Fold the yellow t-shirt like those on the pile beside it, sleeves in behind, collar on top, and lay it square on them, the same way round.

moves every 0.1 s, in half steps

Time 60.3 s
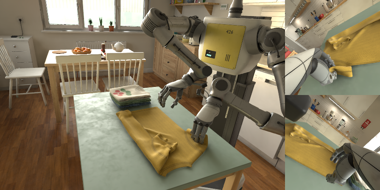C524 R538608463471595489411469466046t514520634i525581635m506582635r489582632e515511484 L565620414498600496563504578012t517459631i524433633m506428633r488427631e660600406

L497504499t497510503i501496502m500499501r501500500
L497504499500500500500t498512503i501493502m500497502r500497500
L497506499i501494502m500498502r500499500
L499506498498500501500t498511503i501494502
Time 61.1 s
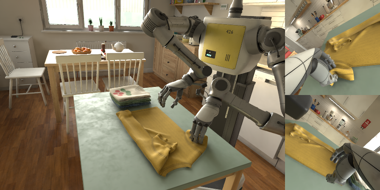C524 R538608463471595489411469466046t514520634i525581635m506582635r489582632e515511484 L564620413497600496562505578020t516465633i524430635m506428635r489430631e660600405

L499506498t502477492i499514496m500507498
L497502499t501482493m500506498r500502500
L497500499498500501500t500489496i499507498m500505499r500502500
L497502499497500503500t500490496r500502500
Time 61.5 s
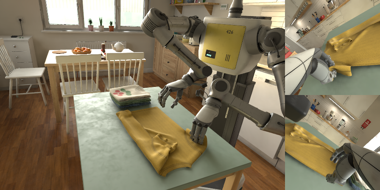C524 R538608463471595489411469466046t514520634i525581635m506582635r489582632e515511484 L563620412496600494562507578001t518453630i524436633m506435633r489434631e660600405

L499502498t500489496i499508498m500503500r500502500
L499504498496500501500t500488496i499509498m500503500r500502500
L497504499496500501500t500488495m500503499r500502500
L497504499496500501500t500487495i499510497m500504499r500503500
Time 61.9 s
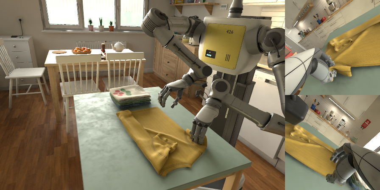C524 R538608463471595489411469466046t514520634i525581635m506582635r489582632e515511484 L563620411494600492562510578001t518453631i524437634m506436633r489436631e660600405

L497504499497500503500t501486494m500504499
L499504498495500504500t501486494m500504499
L499504498495500504500t501486494m500504499r500501500
L500504500496500501500t501485494i499511496r500501500
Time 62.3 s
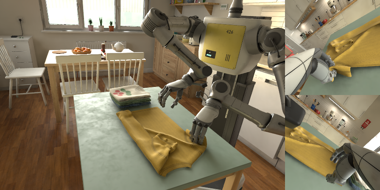C524 R538608463471595489411469466046t514520634i525581635m506582635r489582632e515511484 L562620410491599489562514577000t518453631i524437634m506437634r489438631e662600406

L500504500498500501500t501485494m500504499
Lt501485494r500501500
Lt501485494m500504499r500501500
Lt501485493i498512496
Lt501485493r500501500
Lt501485493m500505498
Lt501484494
Lt501484494
Lt501484494
L501498502500500500500t501484493i498513495r500501500
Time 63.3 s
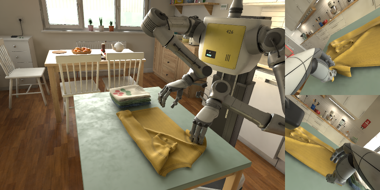C524 R538608463471595489411469466046t514520634i525581635m506582635r489582632e515511484 L562620410490599488562515577000t518452632i525436635m507438634r489440631e662600406

Lt501484492m499506498
L500502500501502497500t501484492i498514495
L501496502t501484493
L501490502503504497500t501484493
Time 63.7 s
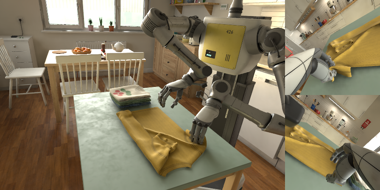C524 R538608463471595489411469466046t514520634i525581635m506582635r489582632e515511484 L562620410491599489563514577000t518453632i525437635m506439634r489441631e662600405

L498484501505504496500t501483493
L498478501504504494500t501483492r500501500
L496474501504506494500t501483492
L494472500504506494500t501483492
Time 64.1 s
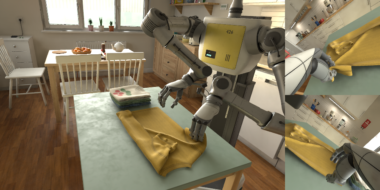C524 R538608463471595489411469466046t514520634i525581635m506582635r489582632e515511484 L562615410495600493566508574000t518452632i525437635m506439634r489442631e659598403

L490472497507506495500t501483492
L488472496506508494500t501483492
L486474497506510492500t501483492
L483474495506512492500t501483492
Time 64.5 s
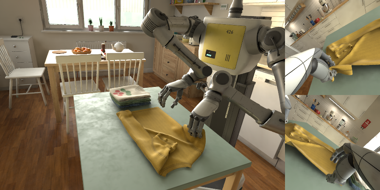C524 R538608463471595489411469466046t514520634i525581635m506582635r489582632e515511484 L559610409500600498571502571000t518452632i525437635m506439634r489442631e654596400

L482474496507514491500t501483492
L482476496507516491500t501483492e475472471
L482478496507516491500t501483492e477472470
L483480493508516493500t501483492e477476476
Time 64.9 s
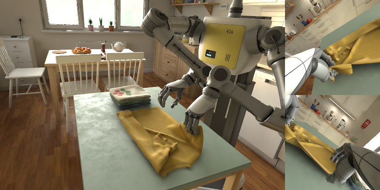C524 R538608463471595489411469466046t514520634i525581635m506582635r489582632e515511484 L556606408506600503577494563000t518452632i525437635m506439634r489442631e649590394

L485482495508514493500t501483492
L488486496506512494500t501483492
L491488499504510494500t501483492
L494492500503508497500t501483492
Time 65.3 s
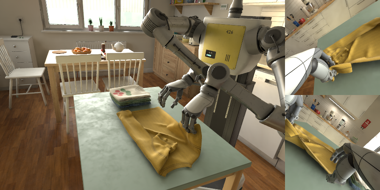C524 R538608463471595489411469466046t514520634i525581635m506582635r489582632e515511484 L553603407512599507583487554000t518452632i525437635m506439634r489442631e645587391

L496494501t501483492
Lt501483492
Lt501483492
Lt501483492
Rm500499500 Lt501483492
R501500502 Lt501483492
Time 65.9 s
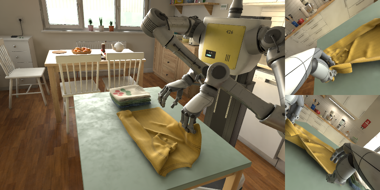C524 R538608463471595489411469466046t514520634i525581635m506581635r489582632e515511484 L553603406512599507583486554000t518452632i525437635m506439634r489442631e645587390

R501502502499500503500 Lt501483492
R500506500496500508500 Lt501483492
R500510500495500510500 Lt501483492
R502514499496500512500 Lt501483492
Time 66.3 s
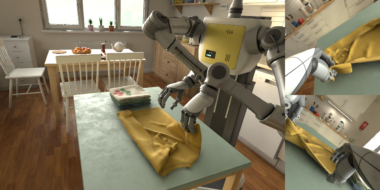C524 R538610462467593487413464467045t514520634i525581635m506581635r489582632e517513482 L553603406512599507583486554000t518452632i525437635m506439634r489442631e645587391

R501516497496500512500i500499500r500499500 Lt501483492
R499518496496500512500t500501500 Lt501483492
R497518497496500512500e526518478 Lt501483492
R496516495495500510500e534508475 Lt501483492
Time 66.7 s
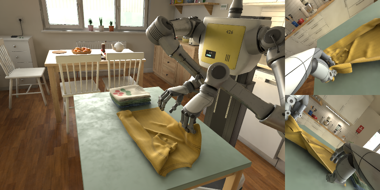C524 R537613461459590485416457468044t514520634i524581635m506581635r489581632e522519478 L553603406512599507583486554000t518452632i525437635m506439634r489442631e644587390

R495512493496500508500e525502480 L501498502t501483492
R493510492e516500490 Lt501483492
R490510495e502500499 Lt501483492
R488506496 Lt501483492e496500499
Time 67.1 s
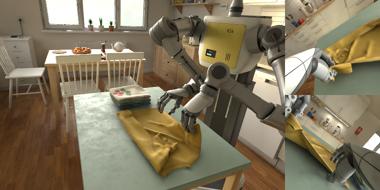C524 R535616459456589484417453469044t514521634i524581635m506581635r489581632e526519475 L553603406512599507583486554000t518452632i525437635m506439634r489442631e645586391

R488504496 Lt501483492
R488500496 Lt501483492
R486500497 Lt501483492
R485498501 Lt501483492
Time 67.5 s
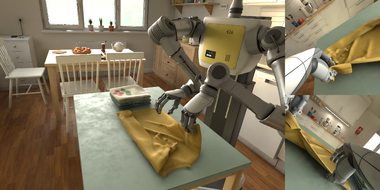C524 R533616458457589484417454469043t514521634i524581635m506581635r489581632e524518476 L553603406512599507583486554000t518452632i525437635m506439634r489442631e644587390

R484498502 Lt501483492
R484498504 Lt501483492
R484496508 Lt501483492
R485496512 Lt501483492
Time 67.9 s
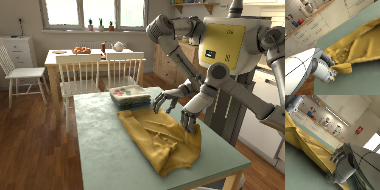C524 R529616458457589484417454469044t514521634i524581635m506581635r489581632e522517478 L553603406512599507583486554000t518452632i525437635m506439634r489442631e645587391

R484496514 Lt501483492
R485496516 Lt501483492
R485498518 Lt501483492
R486498520 Lt501483492
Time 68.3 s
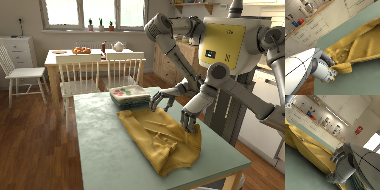C524 R526616461457589483417454469044t514521634i524581635m506581635r489581632e520516479 L553603406512599507583486554000t518452632i525437635m506439634r489442631e645587390

R488498519 Lt501483492
R490498519 Lt501483492
R491498516 Lt501483492
R494500513 Lt501483492
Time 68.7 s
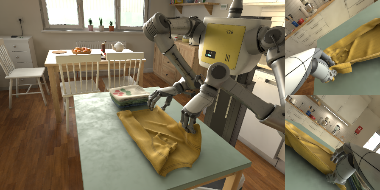C524 R523616464457589483417454469044t514521634i524581635m506581635r489581632e518515481 L553603406512599507583486554000t518452632i525437635m506439634r489442631e645587390

R495500510 Lt501483492
Lt501483492
Lt501483492
Lt501483492
Lt501483492
Ri500499500m500499500r500499500 Lt501483492
R501498504499498498500t500501500r500497500 Lt501483492
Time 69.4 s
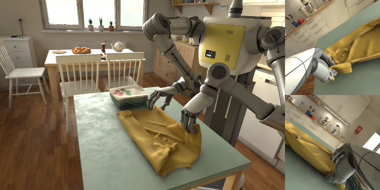C524 R523616465457589484417454469044t514521634i524580635m506581635r489581632e518515481 L553603406512599507583486554000t518452632i525437635m506439634r489442631e645587390

R501500504502498495500t500508499i500495499m500498499r500494500 Lt501483492
R501500504504500492500t500501500i500498500m500498500r500498500 Lt501483492
R501502502503500490500t500503500i500497500m500496500r500498500 Lt501483492
R501502504503500490500t500502501i500497501m500496501r500498500 Lt501483492
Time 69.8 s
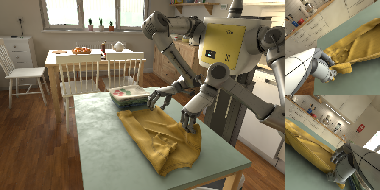C524 R523616466460590485416457467037t514525634i524577635m506579635r489577632e516513483 L553603406512599507583486554000t518452632i525437635m506439634r489442631e645587390

R503502503503500490500t500501500i500499500m500501500r500496500 Lt501483492
R503500503503500490500t501509498i500495499m500498499r500495500 Lt501483492
R503500503502500489500t500501500i500497500m500497500r500498500 Lt501483492
R501502504504500488500t500503500i500496500r500497500 Lt501483492
